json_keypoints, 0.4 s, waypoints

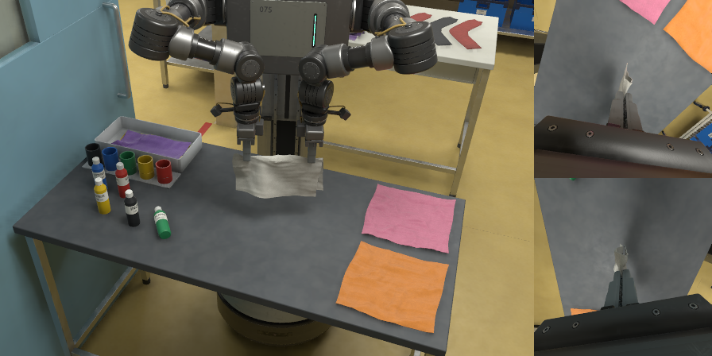R 395 -89 231, 0 0 -100, -100 -7 0, 2. L 383 90 229, 0 0 -100, 100 7 0, 2. Base. Camera 1684 65 1142, -79 -6 -61, -9 100 1
{"right": {"points": [395.2, -89.1, 351.2, 406.2, -88.7, 231.2, 384.2, -90.2, 231.2]}, "left": {"points": [383.1, 90.2, 349.3, 393.9, 91.2, 229.3, 371.7, 89.7, 229.4]}, "base": [0.0, 0.0, 0.000]}

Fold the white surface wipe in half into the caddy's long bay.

{"right": {"points": [395.3, -88.9, 350.9, 405.4, -88.7, 230.9, 385.4, -90.0, 230.9]}, "left": {"points": [383.4, 90.4, 349.1, 395.3, 91.6, 229.1, 370.6, 90.0, 229.1]}, "base": [-0.5, 0.0, -0.011]}
